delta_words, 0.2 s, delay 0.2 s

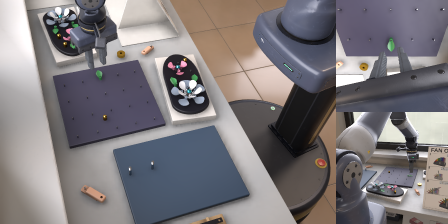R -143 753 785, 0 100 0, -80 1 -59, 26. Base. Camera 815, 5 77 63, 100 -7 0

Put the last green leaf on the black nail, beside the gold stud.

R down 5 tipaway 0 B500500500
